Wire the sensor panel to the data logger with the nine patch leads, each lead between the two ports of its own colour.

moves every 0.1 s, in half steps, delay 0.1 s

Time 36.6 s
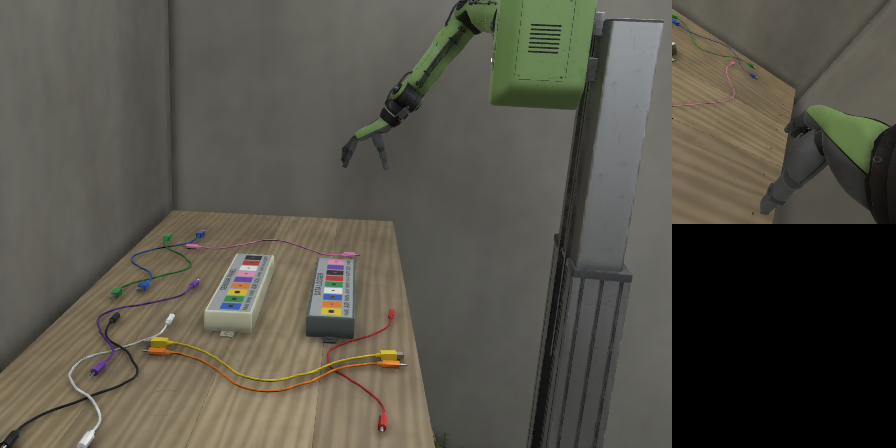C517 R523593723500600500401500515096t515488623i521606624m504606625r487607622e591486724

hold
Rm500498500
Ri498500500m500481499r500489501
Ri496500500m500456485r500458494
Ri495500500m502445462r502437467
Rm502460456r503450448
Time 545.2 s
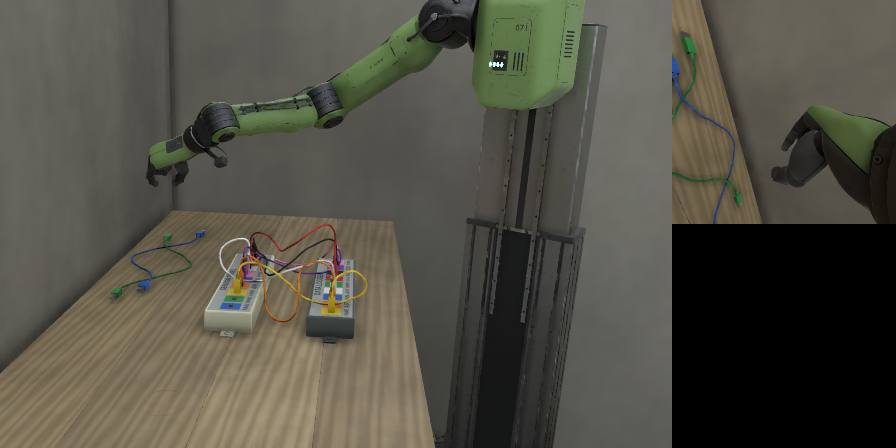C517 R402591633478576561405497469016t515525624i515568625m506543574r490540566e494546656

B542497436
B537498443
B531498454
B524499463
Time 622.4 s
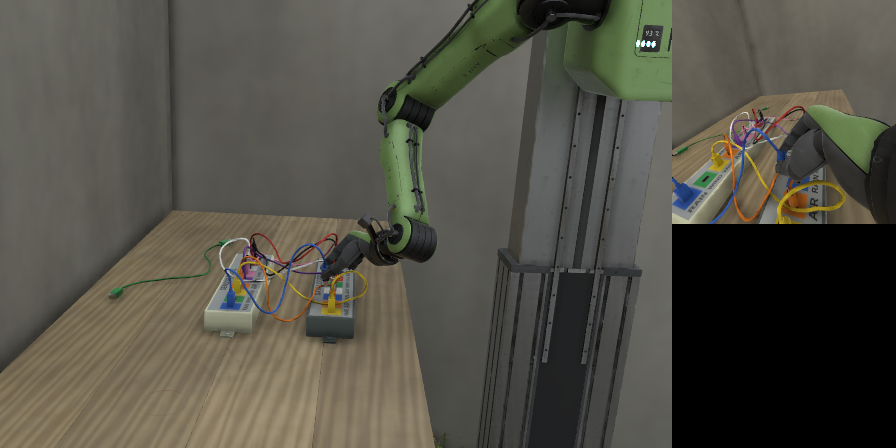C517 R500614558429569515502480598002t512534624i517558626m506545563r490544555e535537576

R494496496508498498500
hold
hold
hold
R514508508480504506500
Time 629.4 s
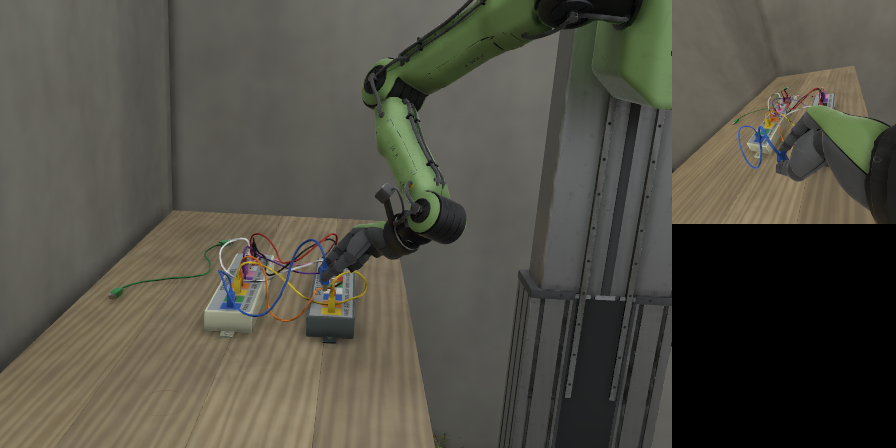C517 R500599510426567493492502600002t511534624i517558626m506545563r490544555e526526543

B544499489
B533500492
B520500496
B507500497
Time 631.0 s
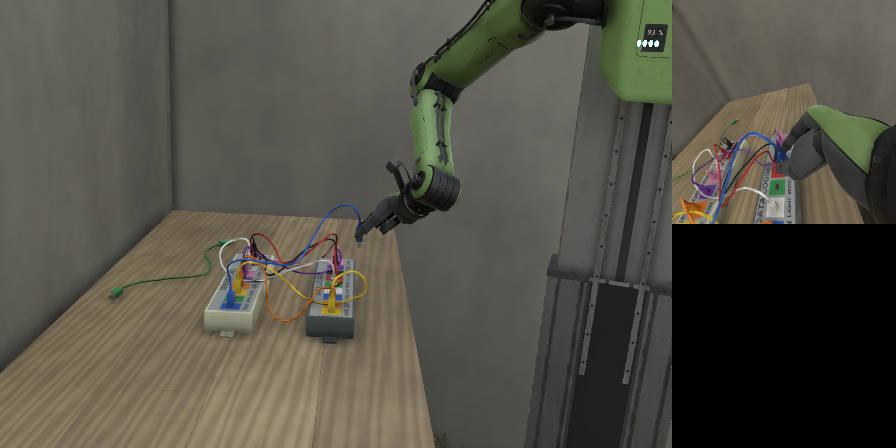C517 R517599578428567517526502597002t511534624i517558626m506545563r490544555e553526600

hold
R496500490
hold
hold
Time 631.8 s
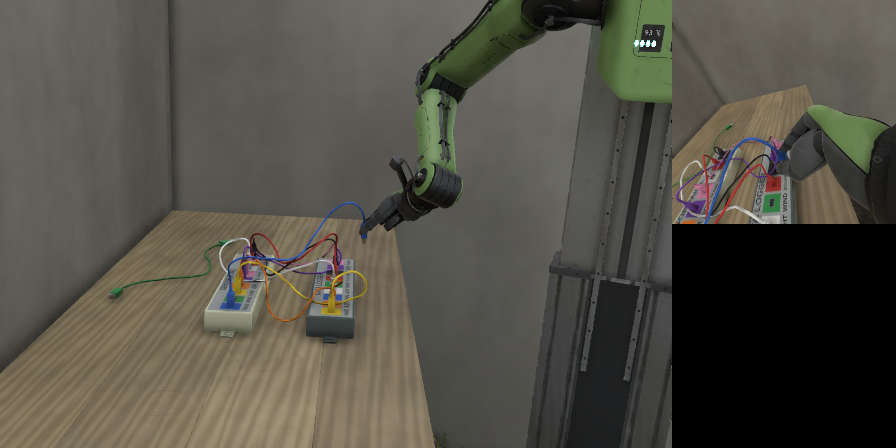C517 R518598581427566517527505596002t511534624i517558626m506545563r490544555e554526604

R472496456474492510500
R476498462476494510500
R482502472482496506500t509532486i505469484
R488508482486500504500
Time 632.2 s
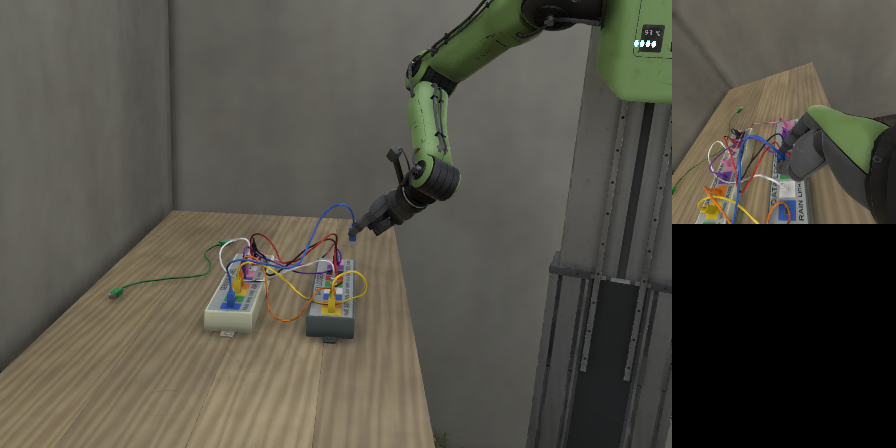C517 R513598572422562502521523595002t511534624i517558626m506545563r490544555e549523603

R494512492490502502500
R498510496
hold
R502500500
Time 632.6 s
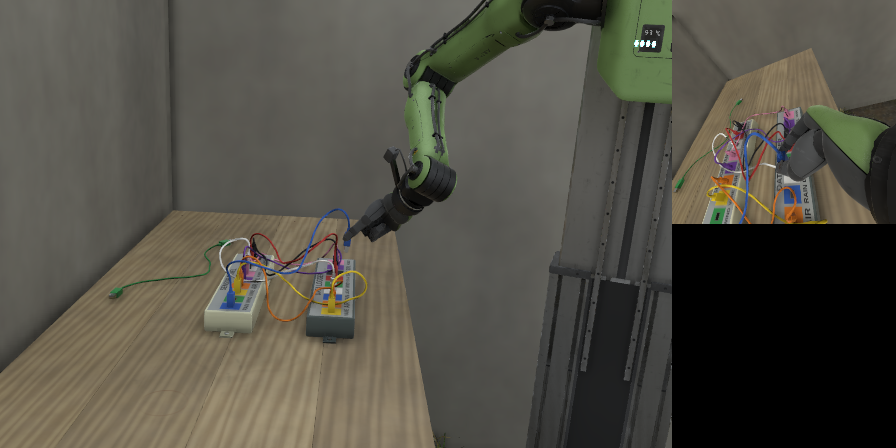C517 R511600569421561498521530593002t511534624i517558626m506545563r490544555e549523602

hold
hold
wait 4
R502504498
R502516498e500518500
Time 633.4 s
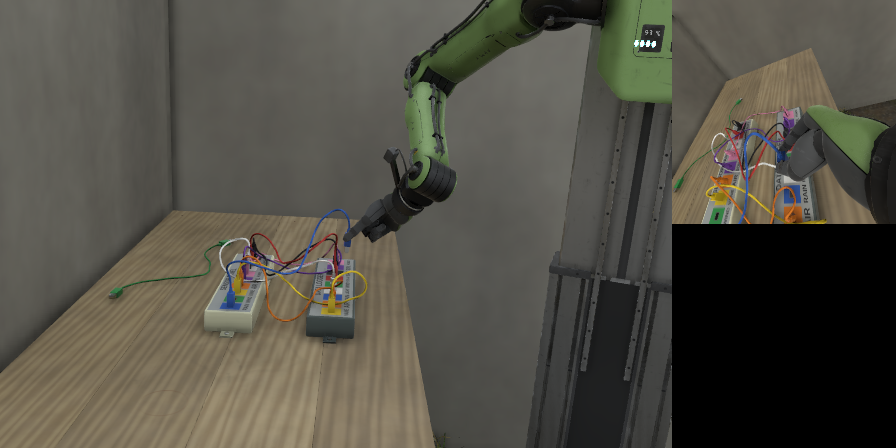C517 R511600569421561498521530593002t511534624i517558626m506545563r490544555e549523602

R500528500e498530500
R500528500e500530500
R500516500e500516500
hold
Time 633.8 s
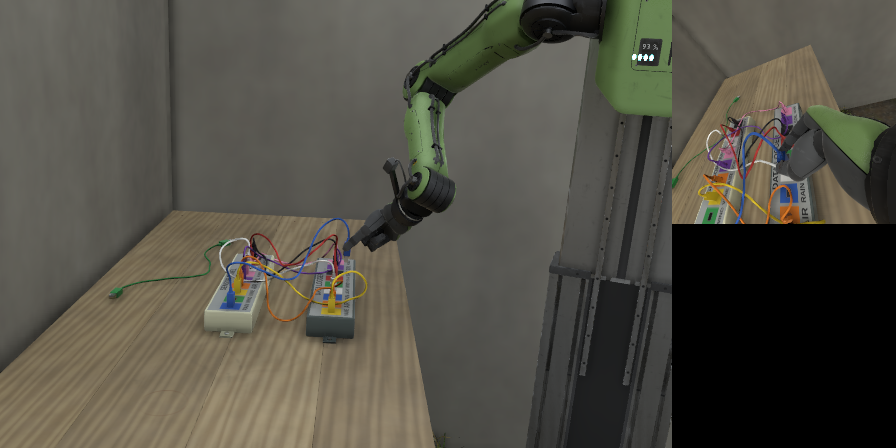C517 R511605569421561498521530593002t511534624i517558626m506545563r490544555e549528602

hold
hold
R488504482510500498500
R474508466518500494500
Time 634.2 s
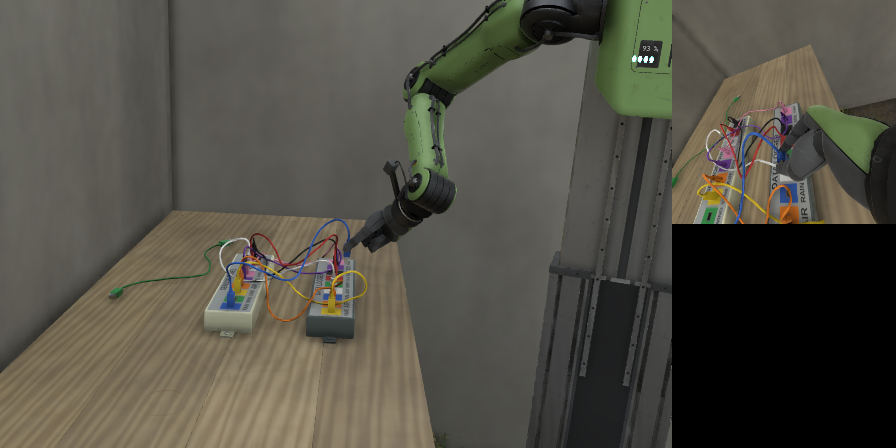C517 R511605569421561498521529593002t511534624i517558626m506545562r490544555e549529602

R470510462518502492500
R474510468516502492500
R480508476512502492500
R484508482508504494500
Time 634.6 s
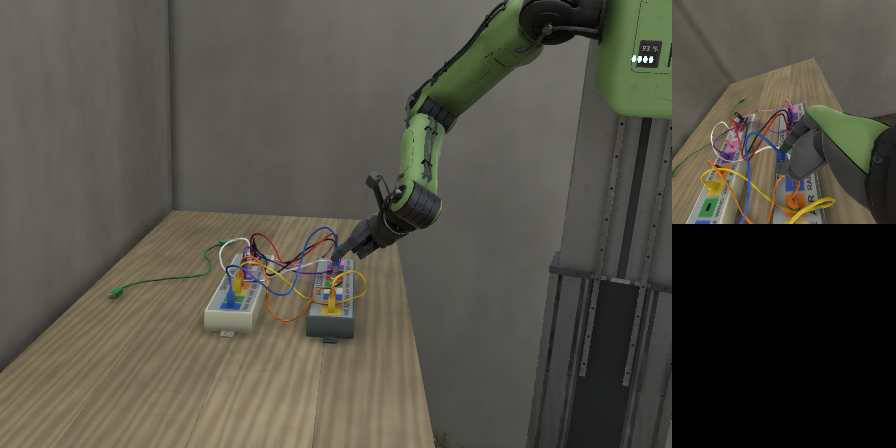C517 R505608561425566507523516596002t511534624i517558626m506545563r490544555e550540594

R488508488506504496500
R494508492
R496516496500502496500
R498524500498502496500
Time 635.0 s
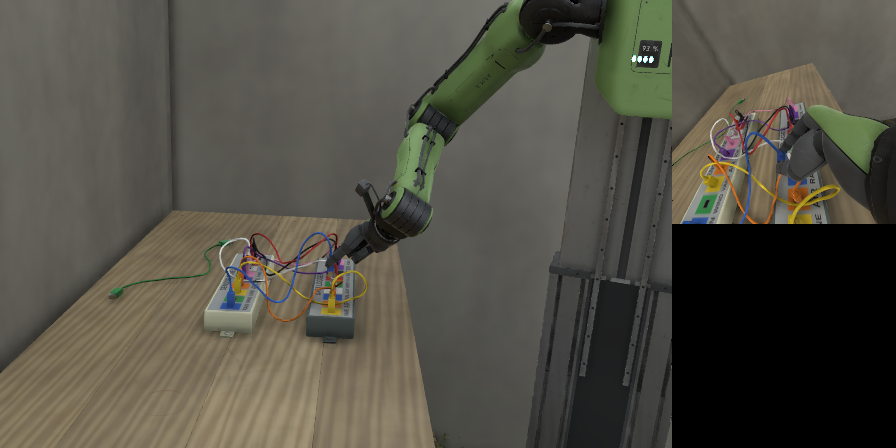C517 R503610559427568511526511596002t511534624i517558626m506545562r490544555e550545590

R500526500496502496500
R500526502
R500524500498502496500
R500522500
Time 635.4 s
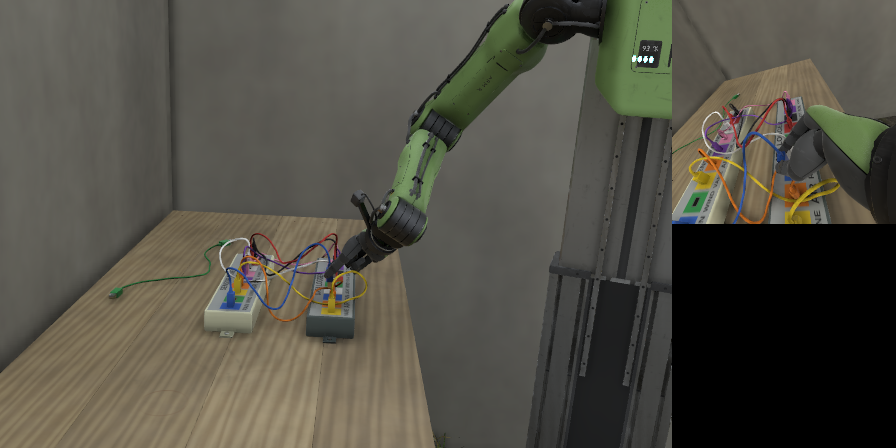C517 R502616560429570511527512595002t511534624i517558626m506545563r490544555e552547588

R500516500498502498500
R500510500
R504506502
R508502504
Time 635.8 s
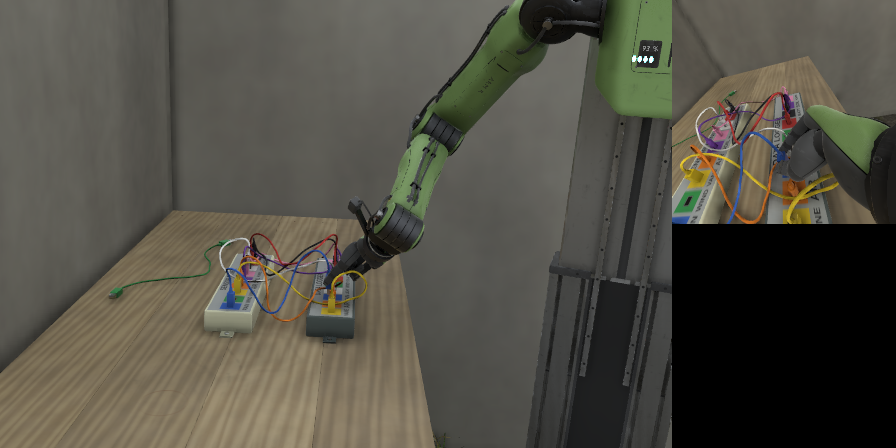C517 R502619560430571511529513595002t511534624i517558626m506545562r490544555e553549587

R512500504
R512500504500500498500
hold
R500498498
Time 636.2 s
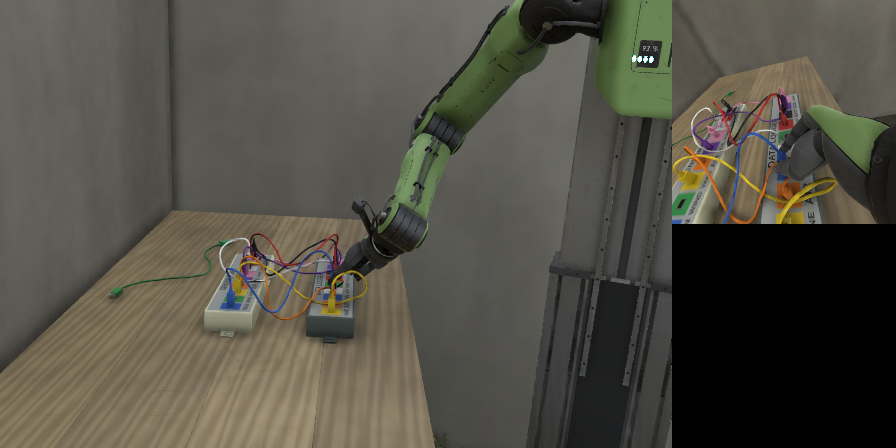C517 R504619561431571511529513595002t511534624i517558626m506545562r490544555e554549588

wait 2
R500500500
hold
R500498500
R500490500500500502500
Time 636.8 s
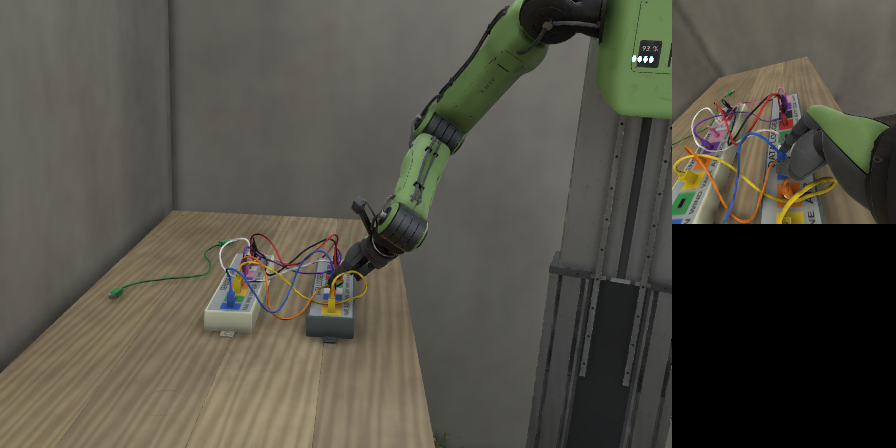C517 R504619560431571511529513595002t511534624i517558626m506545562r490544555e554549588

R498480498502500504500
R498472498502500504500
R498466498504500506500
R496462498504498506500
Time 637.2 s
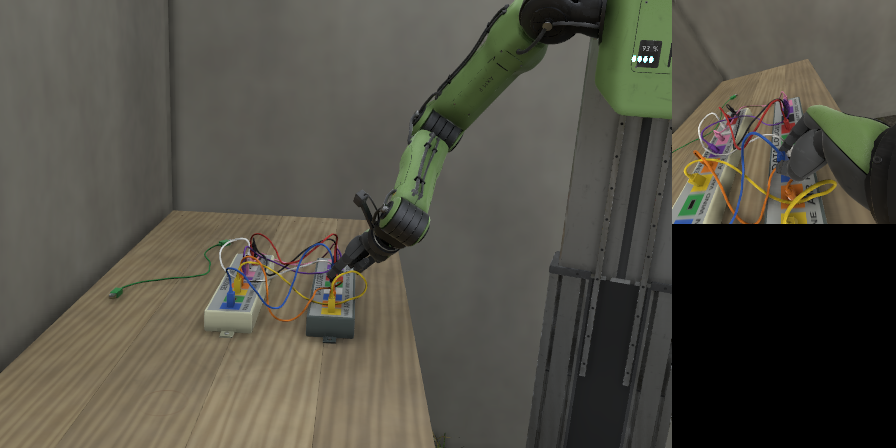C517 R504614560429569512528512595002t511534624i517558626m506545562r490544555e552548588

R496466498504498506500
R498474498
R498480498502500504500
hold
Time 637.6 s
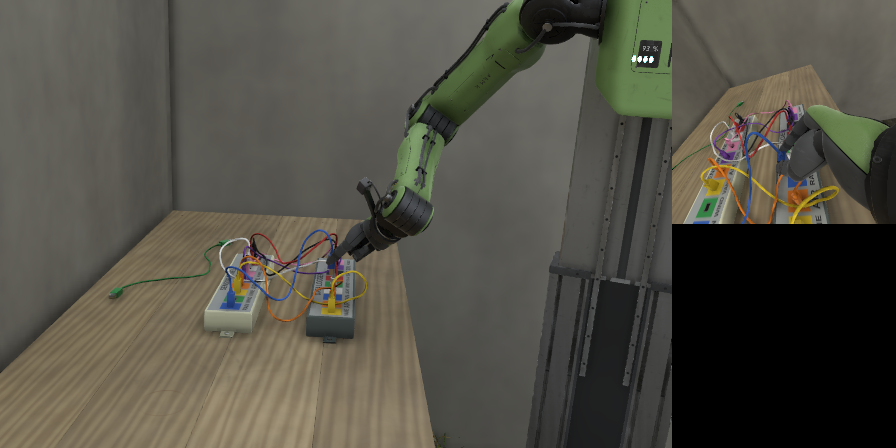C517 R503608559426566513527511596002t511534624i517558626m506545562r490544555e550545589

R500496500
hold
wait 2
R500510500e500510500
R500528500e500526500
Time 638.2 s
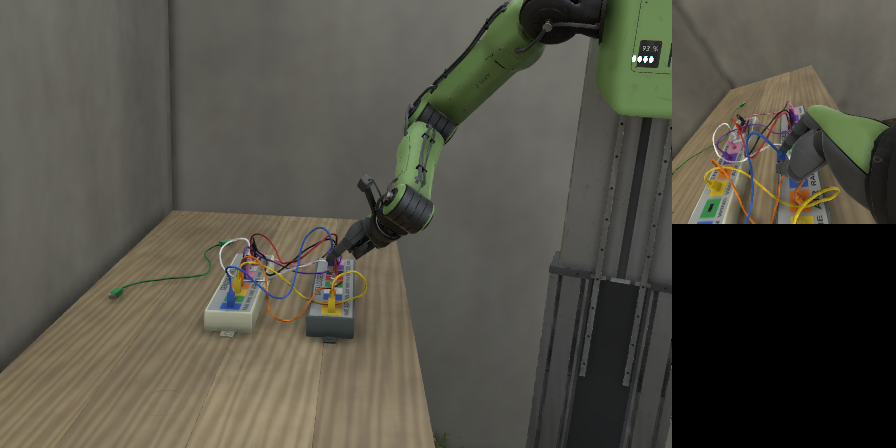C517 R503607559426566513527511596002t511534624i517558626m506545562r490544555e549544590

R502542500e502540500
R502546500e502546500
R502542500e500544500
R500528498e500532500
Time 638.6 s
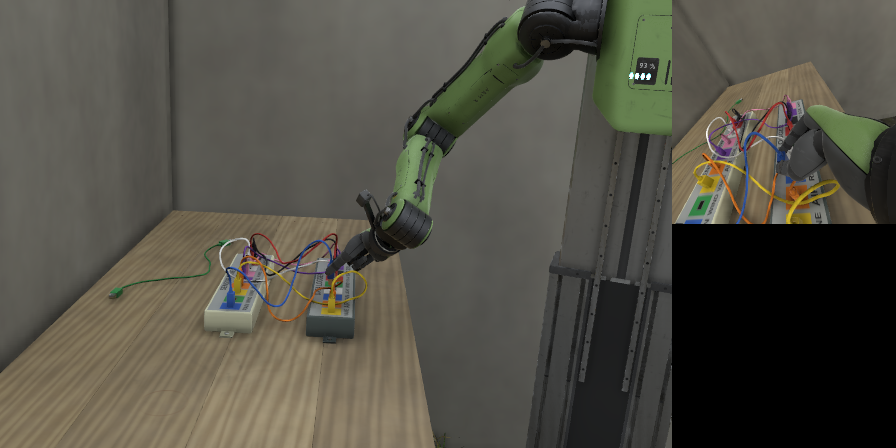C517 R503615560426566513527511596002t511534624i517558626m506545562r490544555e549552590

R500512498
hold
hold
hold
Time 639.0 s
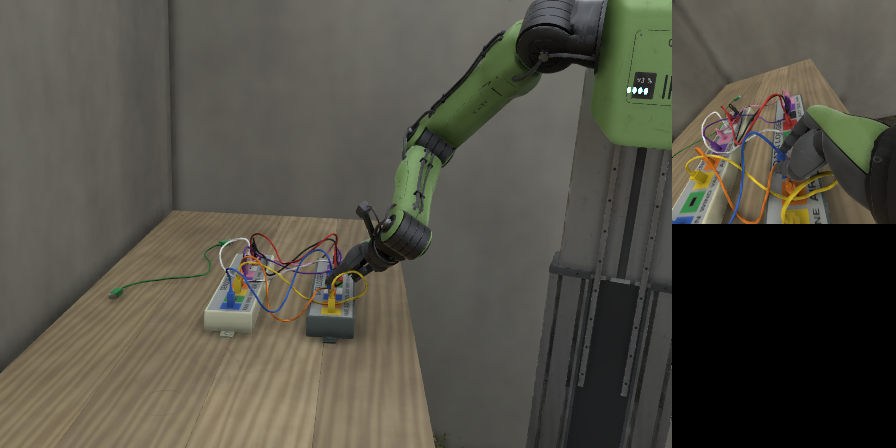C517 R503618559426566513527511596002t511534624i517558626m506545562r490544555e549556590

hold
R504502502
R506502502
R508502502500500500500
R506502502
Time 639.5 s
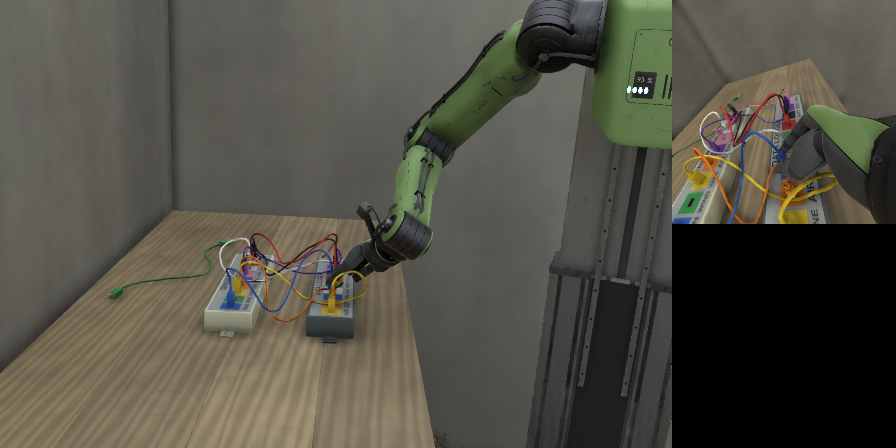C517 R504619560426566513527511596002t511534624i517558626m506545563r490544555e550556590

R504502502
R502502500500500500500
hold
R500500500
R500500500502500500500
R502500502504502498500
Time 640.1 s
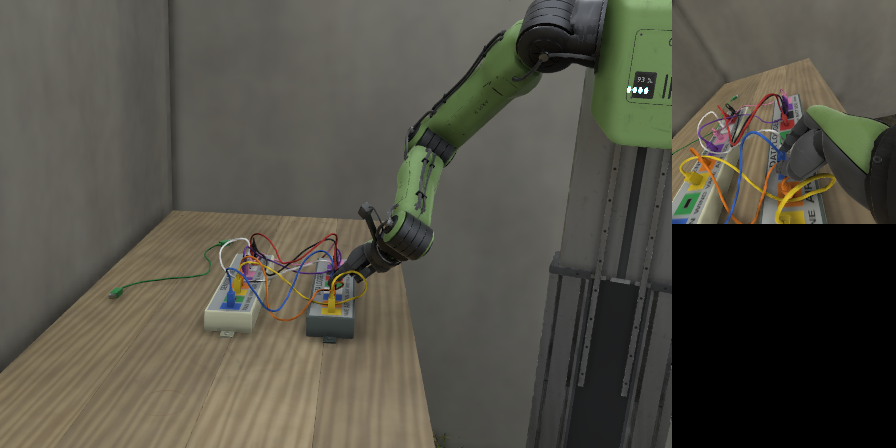C517 R504619560426566513527511596002t511534624i517558626m506545562r490544555e550556590

R506500504504502498500
R510500506
R510500506
R506498504
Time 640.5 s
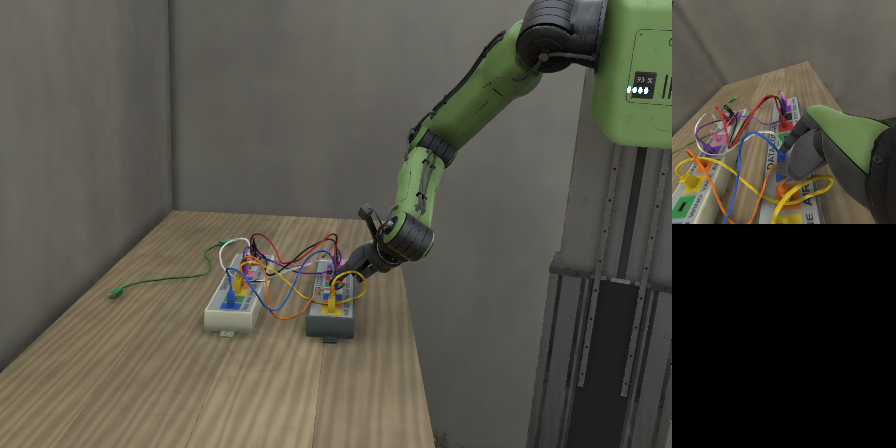C517 R506619561428567515528509595002t512534624i517558626m506545563r490544555e551557590

hold
R496500496
R492500494
R492500494
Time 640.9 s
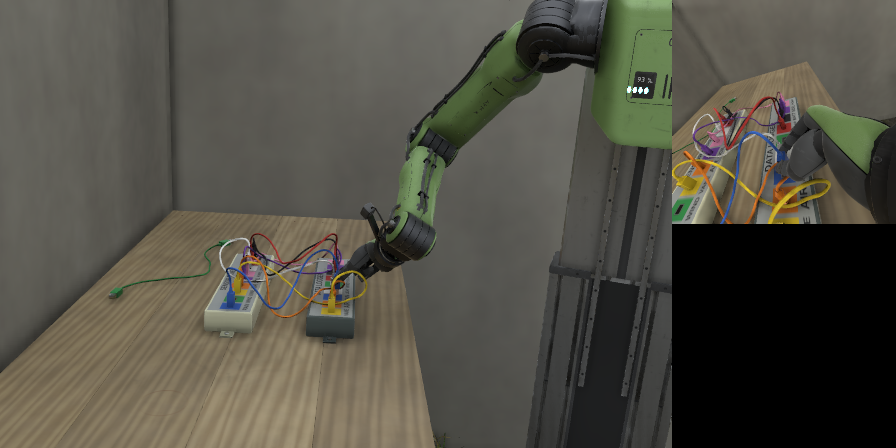C517 R506619561427567515528509595002t511534624i517558626m506545562r490544555e551556590

R494500494
R496500496
hold
hold
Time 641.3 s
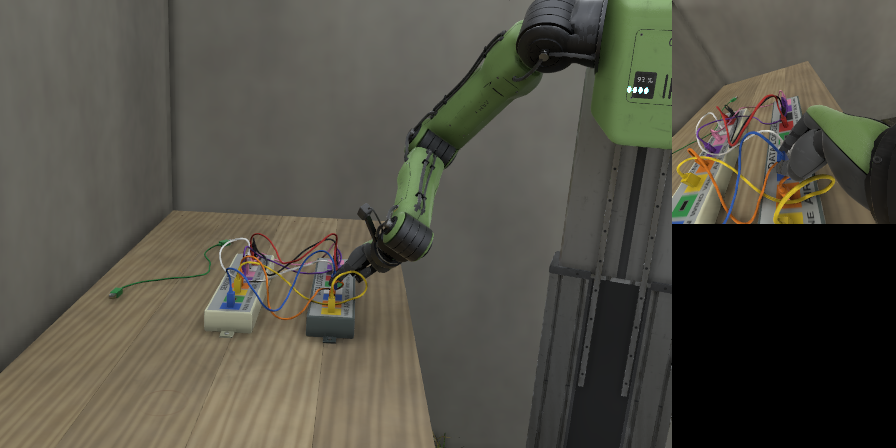C517 R505619560427567515528509596002t511534624i517558626m506545562r490544555e551557589

R498500498
R498502498500502500500
R498506498
R498508498
R498510498
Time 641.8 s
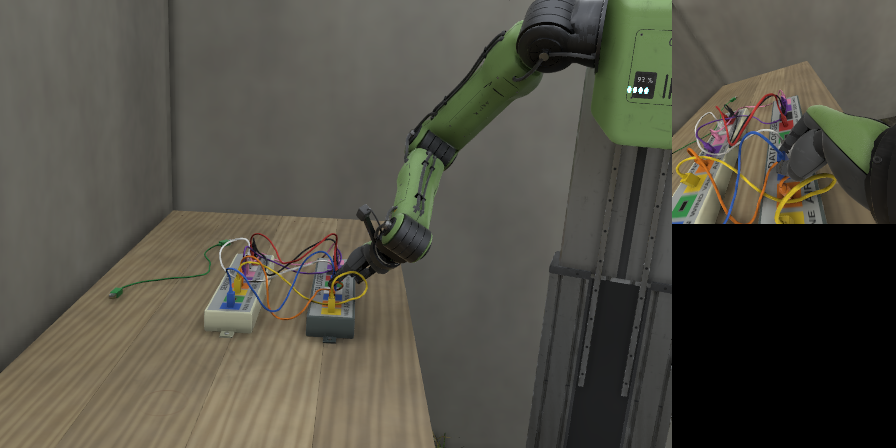C517 R504620560428567516529509595002t511534624i517558626m506545563r490544555e551557589

R498510500500502498500
hold
R498502498500500500500
R498502498
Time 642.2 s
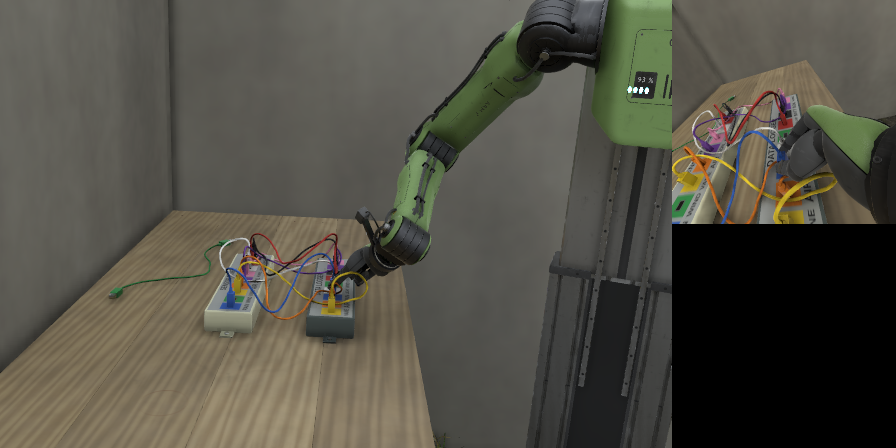C517 R504621560428568516530509595002t511534624i517558626m506545562r490544555e551558588

hold
R498504500
R496510498500502500500
R496514498500504498500
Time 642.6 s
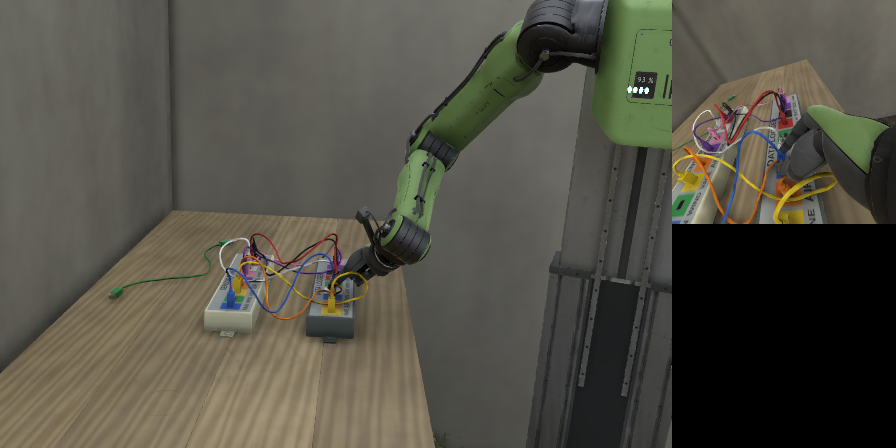C517 R504621560428568515529510595002t512534624i517558626m506545563r490544555e551558589

R496512496
hold
hold
R496504498t507532486
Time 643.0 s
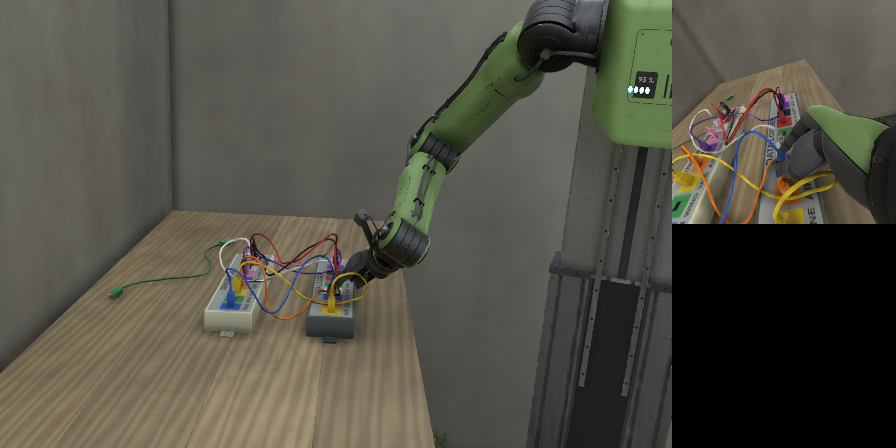C517 R504622560428568516531510595002t512534624i517558626m506545563r490544555e551559588

R498502498t505524491i503477490m500500502r500499503
Rt504508497i500493497m500499507r500499505
Rt503496500i498505500m500500507r500497508
Rt503494500i498507499m500499508r500499506
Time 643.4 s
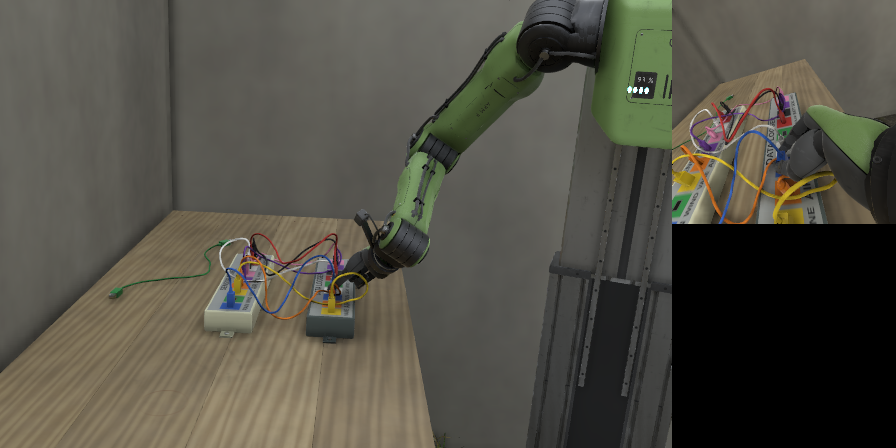C517 R504622560428568516531510595003t512534624i517560626m506544567r490542559e551559588

R498502498500500500500t503494500r500499505
R498494498500498500500t503493501i499504500m500499504r500499503
R500486498502496500500t503492501i500501500m500500502r500499502
R502482498
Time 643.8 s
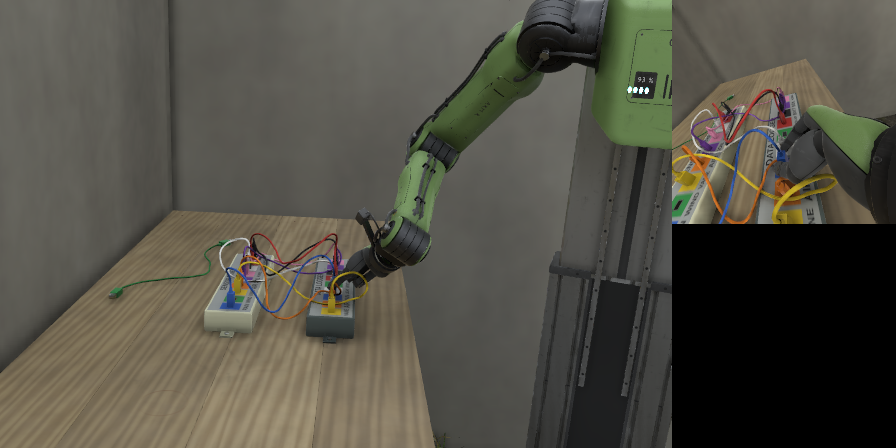C517 R505621560428568515529510595007t514533623i515566625m506543574r490540566e551558588

R504484500502498502500t503492501i500499500
R504488500t501495501
Rt499501500
Rt498504500
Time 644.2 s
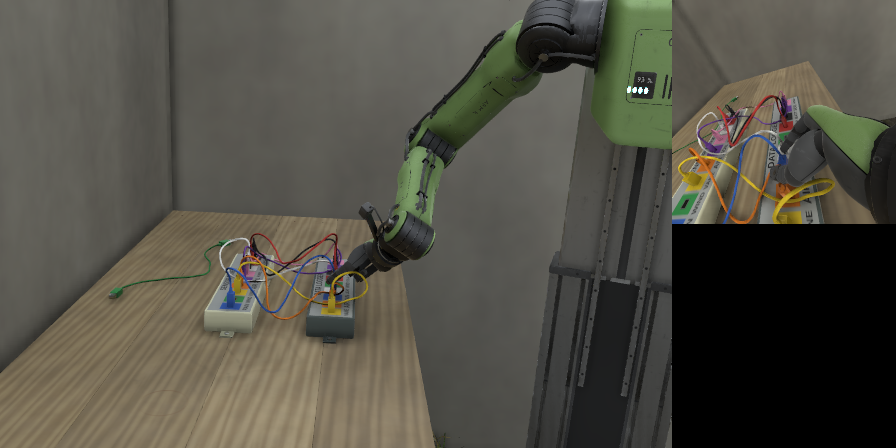C517 R505618560427567515528509596015t517524625i515565625m506543574r490540566e551557590

hold
hold
Rt499504500i500496500
Rt499505500
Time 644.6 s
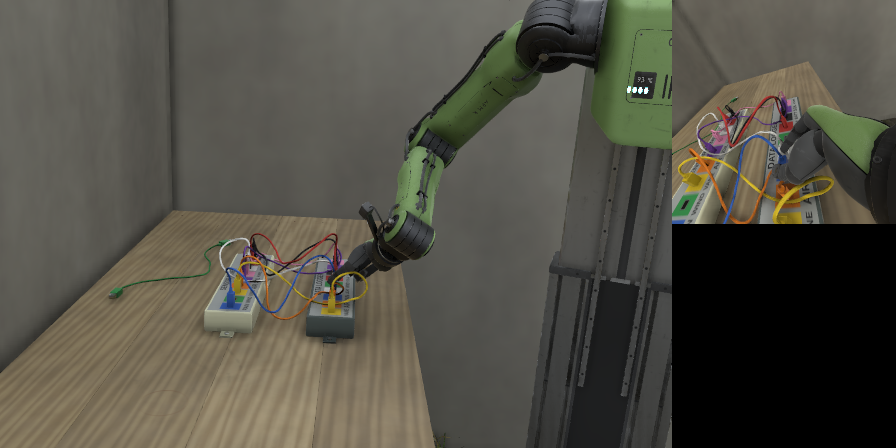C517 R505618560427567515528509596011t515529625i515565625m506543574r490540566e551557590

Rt500505500i500495500
Rt500505500i500495500
Rt500505500i500495500
Rt500505500i501495500
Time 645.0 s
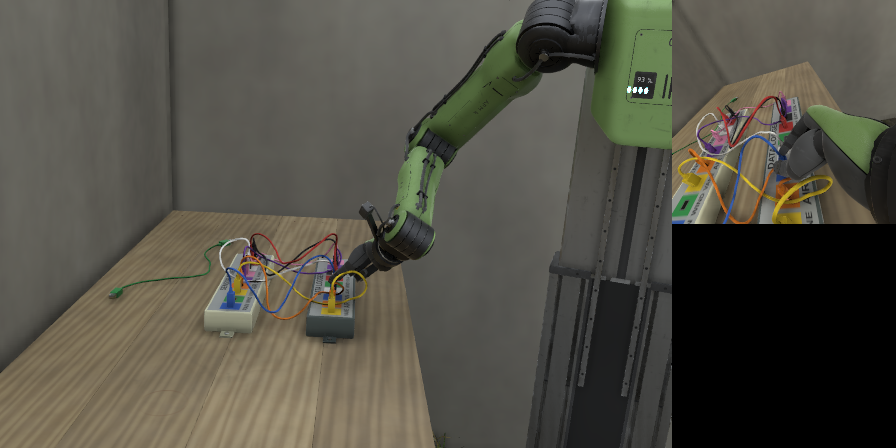C517 R505618560427567515528509596002t515535625i516559626m506543574r490540566e551557590

Rt500505500i501495500
Rt500505500i501494500
Rt500504499i500496499
Rt501511497i502489497m500500498r500500498
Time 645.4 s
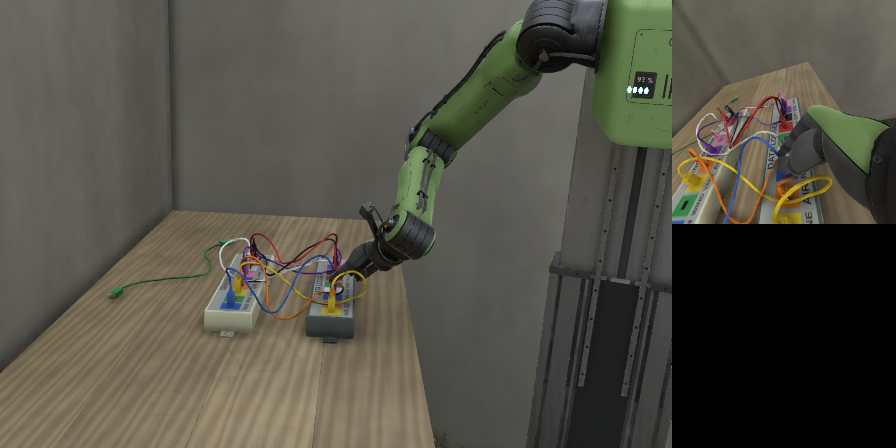C517 R505618560427567515528509596000t515538625i516556627m506543574r490540566e551557590

Rt501516495i502484495m500500497r500500497
Rt501516495i502488495m500500497r500500497
Rt500512496i501492497m500500497r500500497
Rt501513496i502490496m500500497r500500497
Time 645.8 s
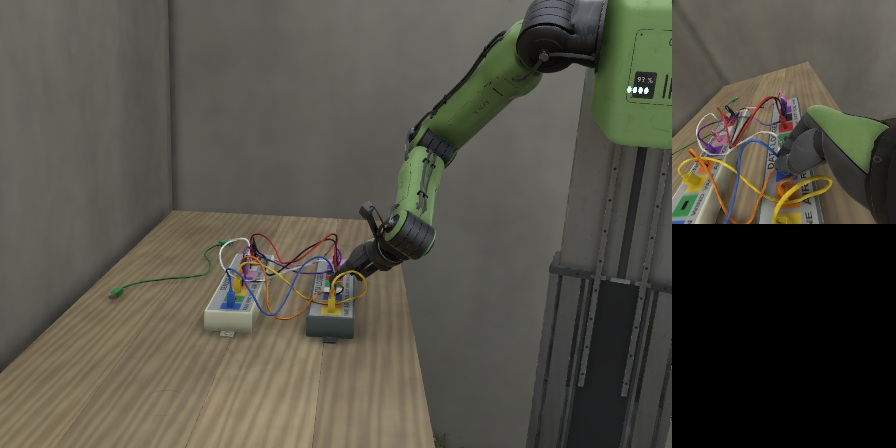C517 R505618560427567515528509596000t515538625i516554626m506544571r490540563e551557590

Rt500510497i501491497m500500497r500500497
R500502500t501513496i502488496m500500497r500501498
R498506500502502498500t501519493i503482493m500500497r500501498
R498512500502504498500t503526489i505474489m500500497
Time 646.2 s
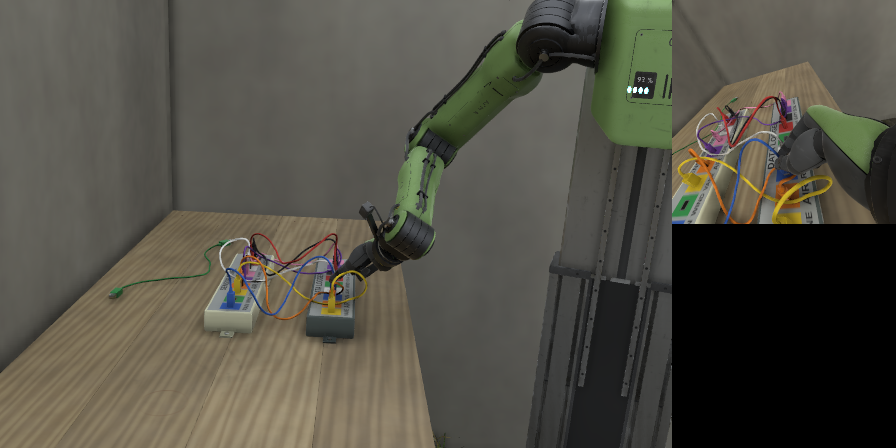C517 R505618560427567515528509596000t515539625i516555626m506544567r490541560e551557590

R496516498502504498500t503532486i506469485r500501498
R496518498500504498500t504535483i507466482m500501498r500501498
R494520500500504496500t504539479i508463478m500501498
R494522502502504496500t505542476i509461475r500501498
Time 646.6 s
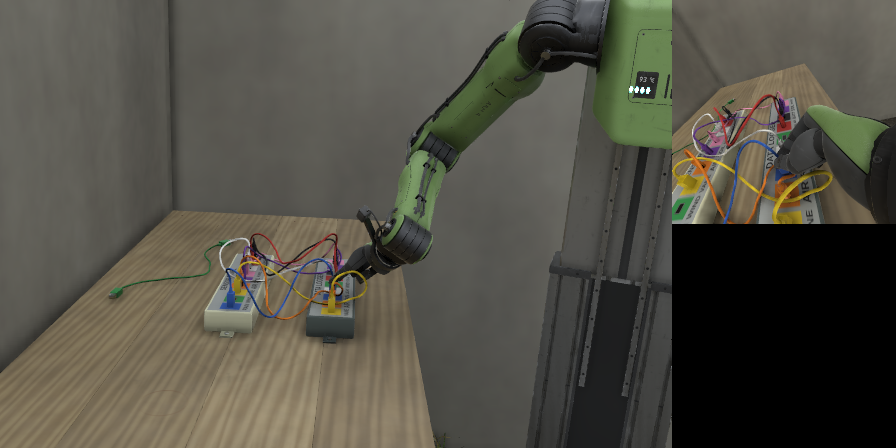C517 R505620560428567518531507595000t516539625i517553626m506544564r490542557e551558588

Rt505544474i509459473
R492518502
Rt505543475
hold
Ri509460473
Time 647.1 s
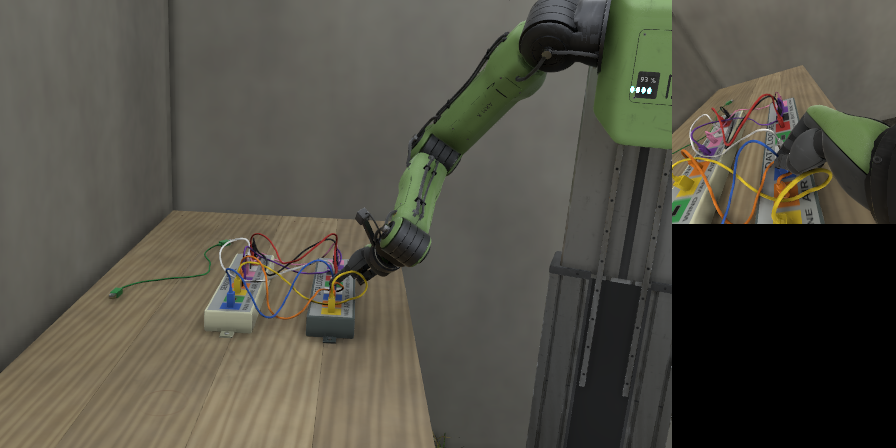C517 R506620560429568520533506594000t516539625i517553626m506545563r490543556e551560587

R494512502498498498500t503531484i506471483m500500502r500499502
R498506502498496498500t500507496i501495496m500500506r500499505
R498504502498496498500t499489499i498512499m500501508r500499507
Rt499486500i498514500m500499505r500500507
Rt499486500i498516500m500500502r500499505
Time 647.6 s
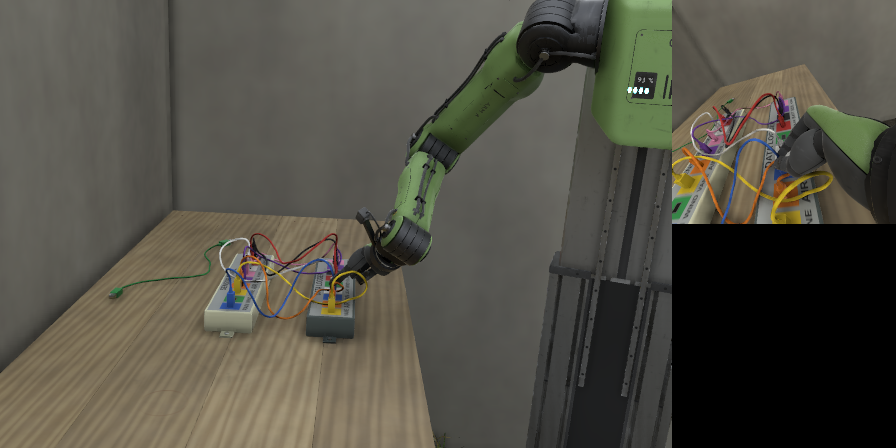C517 R505620560429568518531507595000t516537624i517555625m506545569r490542560e551559588

Rt500489500i499512500m500500502r500499503
Rt500491500i500502500r500499502
Ri500498501
R502498496500498500500m500499501
